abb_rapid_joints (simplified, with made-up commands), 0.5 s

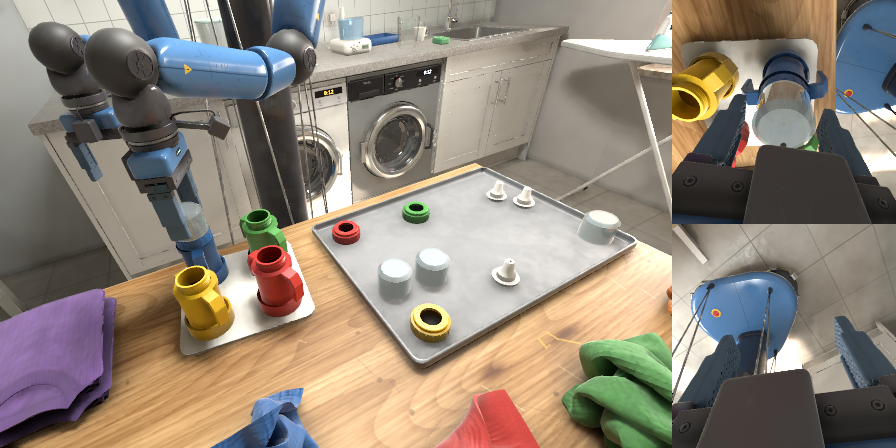R joints 9 -21 133 0 -112 -9, 289 -250 146, 0 0 -100, 0 -100 0, 94. L joints -35 22 84 0 -106 -52, 478 -63 140, 0 0 -100, -100 -6 0, 71. Torso joints 772. Base. Camera 928 167 423, -81 1 -58, 7 100 -7
T_ROB_R: MoveAbsJ [9.4,-21.2,133.3,0.0,-112.1,-9.4], v10, fine, tool0;
T_ROB_R: g_MoveTo 94.0;
T_ROB_L: MoveAbsJ [-35.0,22.0,83.6,-0.2,-105.6,-51.8], v10, fine, tool0;
T_ROB_L: g_MoveTo 71.0;
Set_torso [771.7];
Set_base [0.0,0.0,0.0];

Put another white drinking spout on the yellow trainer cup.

T_ROB_R: MoveAbsJ [9.3,-21.2,133.2,0.0,-112.0,-9.3], v10, fine, tool0;
T_ROB_L: MoveAbsJ [-34.9,22.8,88.5,-0.3,-111.1,-52.0], v80, fine, tool0;
Set_base [-0.1,0.1,0.0];
